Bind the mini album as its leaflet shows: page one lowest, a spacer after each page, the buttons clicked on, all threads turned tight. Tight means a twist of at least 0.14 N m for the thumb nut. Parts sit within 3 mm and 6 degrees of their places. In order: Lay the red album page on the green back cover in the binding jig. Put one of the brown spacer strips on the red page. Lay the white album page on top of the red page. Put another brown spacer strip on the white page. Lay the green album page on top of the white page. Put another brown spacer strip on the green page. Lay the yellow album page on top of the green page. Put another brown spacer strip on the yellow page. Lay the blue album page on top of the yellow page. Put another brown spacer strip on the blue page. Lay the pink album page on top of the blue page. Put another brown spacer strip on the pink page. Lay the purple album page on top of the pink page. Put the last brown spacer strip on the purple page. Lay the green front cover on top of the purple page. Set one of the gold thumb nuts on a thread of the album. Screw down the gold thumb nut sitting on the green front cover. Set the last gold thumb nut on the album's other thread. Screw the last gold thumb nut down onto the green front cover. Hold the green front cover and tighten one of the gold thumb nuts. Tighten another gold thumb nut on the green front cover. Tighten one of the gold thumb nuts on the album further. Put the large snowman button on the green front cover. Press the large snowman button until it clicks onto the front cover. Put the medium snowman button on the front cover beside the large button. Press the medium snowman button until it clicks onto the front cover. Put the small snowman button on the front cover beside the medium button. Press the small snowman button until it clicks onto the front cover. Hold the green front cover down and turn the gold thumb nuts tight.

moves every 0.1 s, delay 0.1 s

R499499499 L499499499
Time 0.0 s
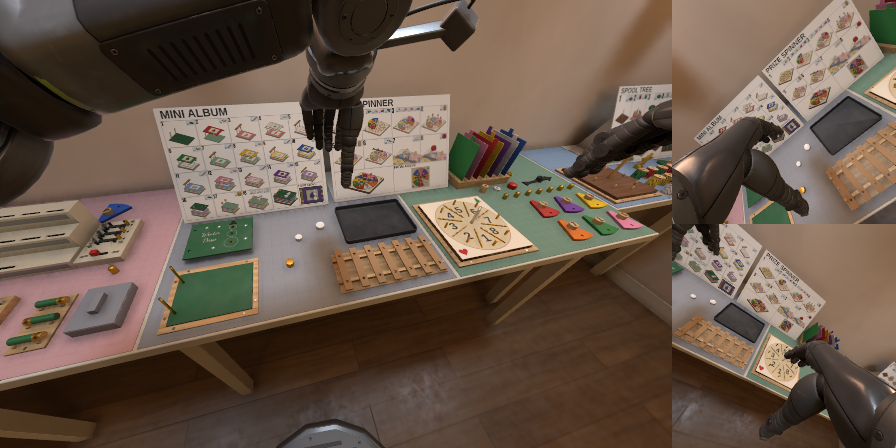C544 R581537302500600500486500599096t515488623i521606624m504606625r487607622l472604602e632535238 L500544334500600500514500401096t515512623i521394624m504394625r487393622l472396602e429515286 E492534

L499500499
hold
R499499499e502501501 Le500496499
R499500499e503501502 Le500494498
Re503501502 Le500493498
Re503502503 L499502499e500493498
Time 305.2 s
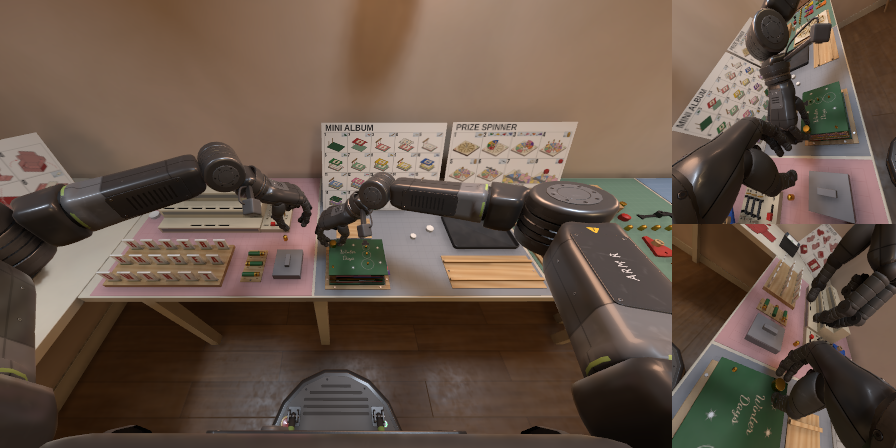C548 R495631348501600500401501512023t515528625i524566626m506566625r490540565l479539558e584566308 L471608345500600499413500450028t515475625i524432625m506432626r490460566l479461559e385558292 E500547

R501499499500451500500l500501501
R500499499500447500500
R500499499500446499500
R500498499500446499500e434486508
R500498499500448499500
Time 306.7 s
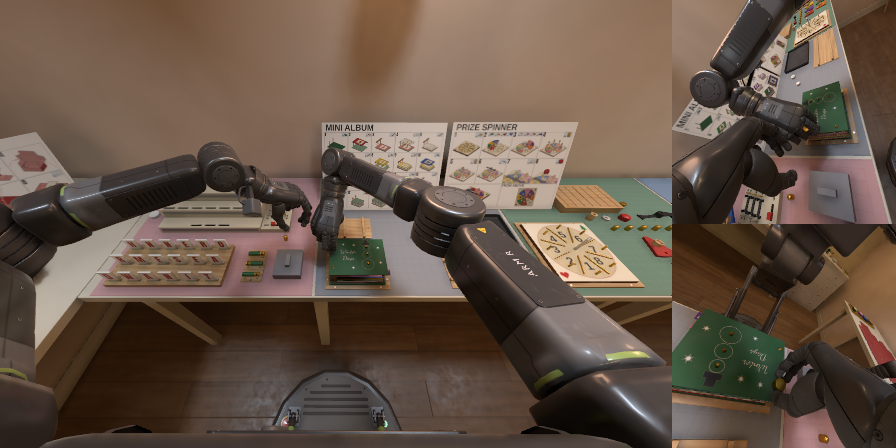C548 R496631348500600500470500405015t515532625i524561626m506562625r490540566l479539559e544570313 L471608345500600499413500450028t515475625i524432625m506432626r490460566l479461559e385558292 E500547

R501499499500501500500i500498499m500495500
R501499499500505500500t500502499i499496499m500499499
R501500500501524500500t501510497i498494498m500498498r500500499l500500499e530502502
R502500500501543500500t502516495i498491497m500495497r500500497l500500497
R502499499500552500500t502517494i498489496m500494497l501500497
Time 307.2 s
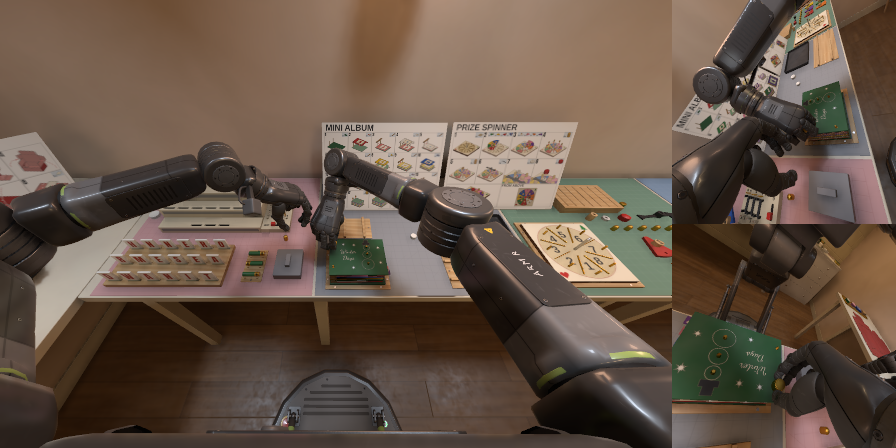C548 R496631348501600501447501415012t514533624i524559626m506559625r490540566l478539559e557571313 L471608345500600499413500450028t515475625i524432625m506432626r490460566l479461559e385558292 E500547

R502499499500554501500t503517494m499493497r500500497e561505491
R501499499501554501500i497489496m499492497r500500497l501501498
R500498499501552501500t504516495l501501498e546490489
R500498499500545501500r500500497l500500498
R501499499500538501500r500500497l500500498e521482496
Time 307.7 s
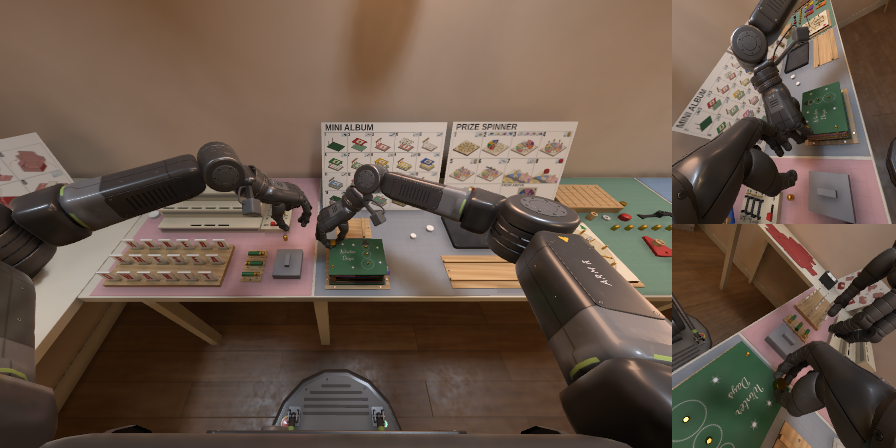C548 R495631348502600500401502487010t513534624i524559626m506558625r490540561l479540555e579571309 L471607345500600499413500450028t515475625i524432625m506432626r490460566l479461559e384558292 E500547

R501499499500534501500
R500498499501533501500t504517495m500494497r500501497l500501498e506479501
R500499499500532501500
R500499499500531500500
R500499499500532500500r500501499l500501499
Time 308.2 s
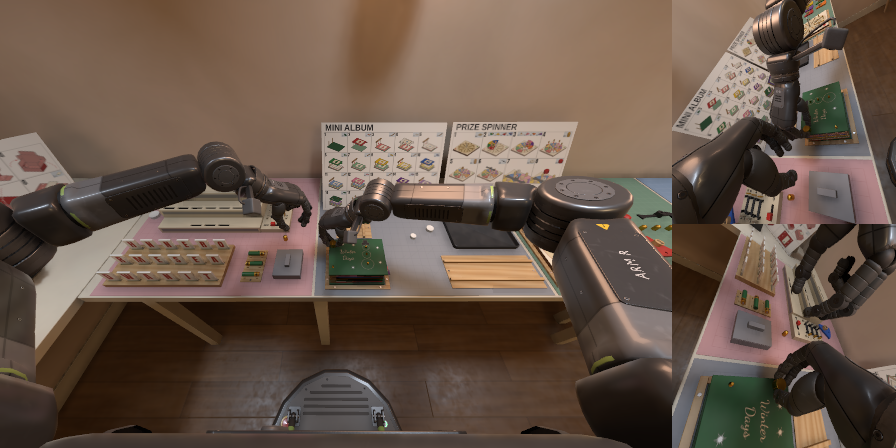C548 R496632348501600499416501555010t514534624i524559626m506558625r490541557l478541552e586561308 L471607345500600499413500450028t515475625i524432625m506432626r490460566l479461559e385558292 E500547

R500499499500538500500
R500499500500544500500e485513504
R500499500501548500500t505517494r500501499
R500499500501552500500e465514509
R500499500500554500500
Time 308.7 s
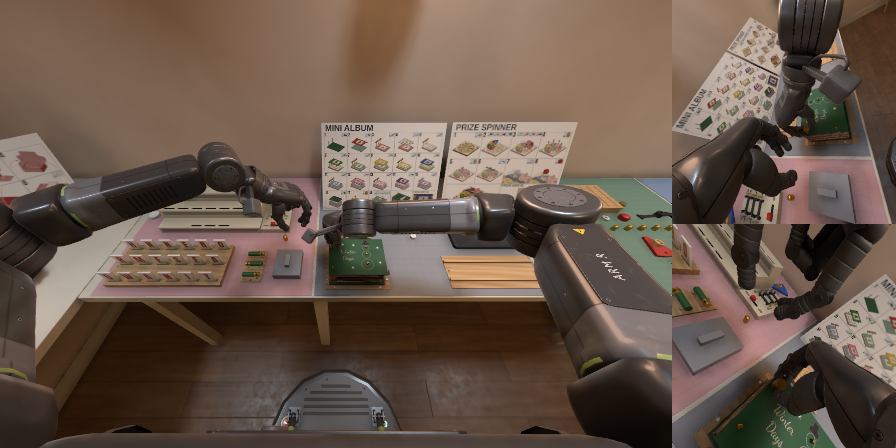C548 R495632348500600499470501595010t514534624i524559626m506558625r490542557l478542551e580567310 L471608345500600499413500450028t515475625i524432625m506432626r490460566l479461559e384558292 E500547

R500499500500552499500
R500499500500536499500
hold
hold
Rt505515495i498491497m500495498
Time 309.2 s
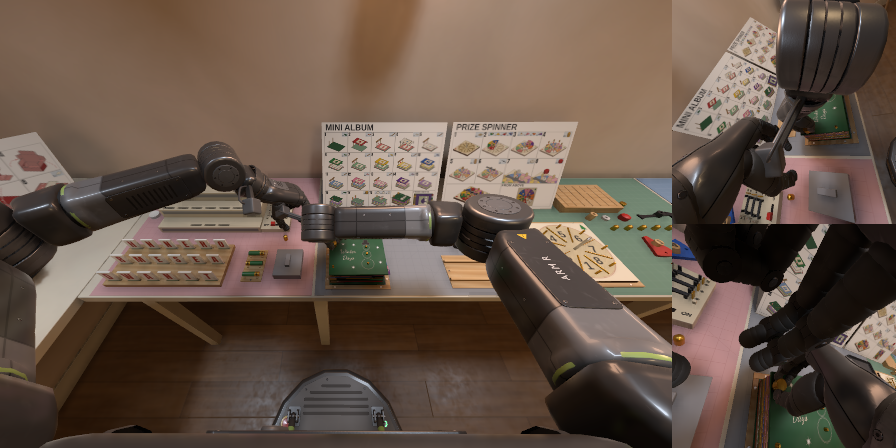C548 R496631348499600499540501592010t513533624i524558626m506558625r490542556l478542551e564573312 L471607345500600499413500450028t515475625i524432625m506432626r490460566l479461559e385558292 E500547

R501499500500499500500t502506498i499496499m500498499
Rt500499500i500501500m500501500
R501499500500495499500t500499500i500501500e503495501
R500499500500476499500t500499500i500502500m500502500
R501499499499457500500t501499500i500503500m500502500e536486496
